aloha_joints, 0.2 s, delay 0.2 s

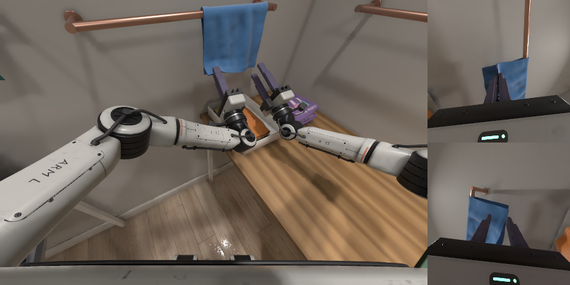R joints 64 40 -90 75 -91 -47 74, 718 -172 1027, 82 39 42, 39 17 -91, 44. L joints 79 -9 -113 65 -21 -105 19, 652 -8 1055, 86 31 41, -38 -16 91, 3. Torso joints 314. Base. Head 0 50. Camera 147 0 1279, 64 0 -77, 0 -100 0
[1.379, -0.162, -1.980, 1.126, -0.367, -1.829, 0.333, 0.02, 1.121, 0.705, -1.570, 1.309, -1.585, -0.824, 1.292, 0.35, 0.314, 0.000, 0.000, 0.000, 0.001, 0.872]

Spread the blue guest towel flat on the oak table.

[1.377, -0.166, -1.980, 1.116, -0.367, -1.823, 0.334, 0.01, 1.121, 0.705, -1.570, 1.309, -1.585, -0.824, 1.292, 0.35, 0.314, 0.000, 0.000, 0.000, 0.001, 0.871]
